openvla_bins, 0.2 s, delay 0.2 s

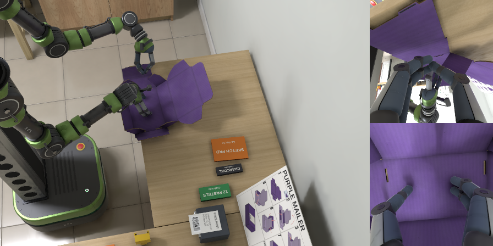R -178 -81 1896, 35 40 85, 25 83 -50, 76, tips 0 -47 145, 12 46 147, -12 46 147. L -187 -242 1948, -2 95 32, 97 9 -21, 0, tips 0 4 143, 12 -6 146, -12 -5 147. Base. Camera 2434, 2 -48 -88

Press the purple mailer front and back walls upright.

128 128 128 128 128 128 165 128 128 128 128 128 128 128 128 128 128 129 128 126 122 127 0 128 128 128 128 128 128 128 128 128 128 128 128
